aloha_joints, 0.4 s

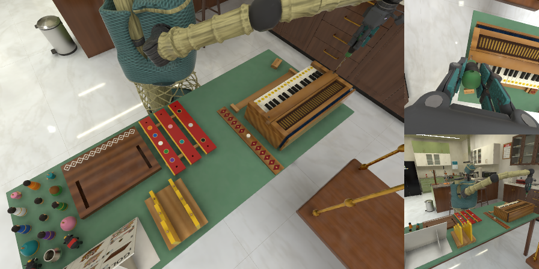R joints 121 6 52 40 134 95 71, 971 -74 324, 0 0 -100, -72 -70 0, 30. Torso joints 457. Base. Camera 481 -998 890, -12 47 -87, 97 23 -1
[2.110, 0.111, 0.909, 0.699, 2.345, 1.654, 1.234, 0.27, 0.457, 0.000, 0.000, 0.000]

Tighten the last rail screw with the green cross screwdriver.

[2.087, 0.118, 0.979, 0.688, 2.284, 1.673, 0.428, 0.00, 0.457, 0.000, 0.000, 0.000]
